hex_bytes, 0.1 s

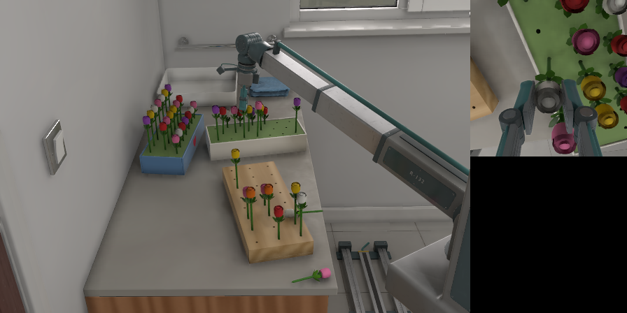R 6 777 1754, -10 99 2, 17 0 99, 25. Base. Camera 983, -2 49 87, 100 3 0

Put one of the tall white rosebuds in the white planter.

800801809800800800C56800800800
